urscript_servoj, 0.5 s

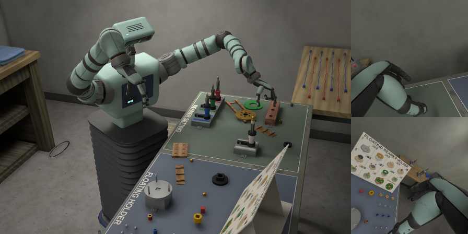R joints 121 63 -59 50 123 -122 56, 578 -332 1367, 0 0 -100, 100 0 0, 81, tips 13 -10 103, 18 89 104, 3 90 105. L joints 114 79 -102 95 90 -64 124, 630 310 1131, 36 -35 -86, -70 -72 0, 36, tips 13 -6 105, 13 -73 106, 5 -36 62. Torso joints 246. Base. Camera 1563 -994 1952, -67 56 -49, 66 75 -3
servoj([2.1046, 1.1013, -1.0228, 0.8800, 2.1529, -2.1369, 0.9841]) # right
rq_move(0) # right
set_thumb([0.013, -0.010, 0.103]) # right
set_index([0.018, 0.089, 0.104]) # right
set_middle([0.003, 0.090, 0.105]) # right
servoj([1.9968, 1.3726, -1.7760, 1.6658, 1.5662, -1.1228, 2.1651]) # left
rq_move(141) # left
set_thumb([0.013, -0.006, 0.105]) # left
set_index([0.013, -0.073, 0.106]) # left
set_middle([0.005, -0.036, 0.062]) # left
set_torso([0.246])
set_base([0.000, 0.000, 0.0000])

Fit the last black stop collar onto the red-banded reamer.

servoj([2.1048, 1.0993, -1.0230, 0.8780, 2.1518, -2.1366, 0.9834]) # right
servoj([1.8796, 1.3721, -1.7910, 1.6178, 1.4507, -1.0207, 2.1838]) # left
set_middle([0.005, -0.037, 0.062]) # left
set_base([0.000, 0.000, -0.0001])
